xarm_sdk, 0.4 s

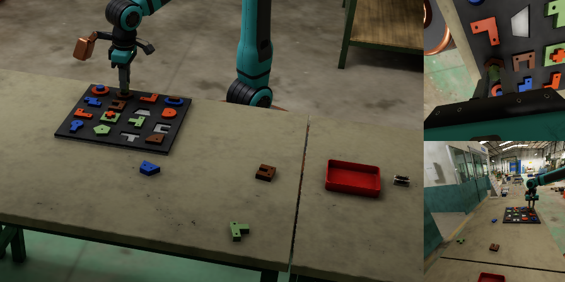R 467 -398 62, 0 0 -100, 99 -12 0, 23. Camera 2238 -70 1040, -84 -2 -55, -7 100 6
arm.set_servo_cartesian([466.5, -398.3, 61.9, -179.9, 0.0, 83.1])
arm.set_gripper_position(178)

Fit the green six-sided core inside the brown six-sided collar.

arm.set_servo_cartesian([466.9, -398.2, 57.2, -179.9, 0.0, 83.1])
arm.set_gripper_position(0)
